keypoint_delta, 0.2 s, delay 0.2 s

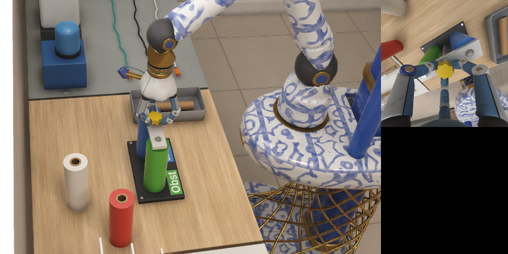R 17 1002 1045, -1 100 -1, 73 1 69, 30, tips 0 -22 146, 21 11 146, -20 12 146. Base. Camera 1212, 7 70 71, 99 -11 0

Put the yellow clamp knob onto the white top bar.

R500502499505500519496500479t500508497i490494496m509493496 B500500500
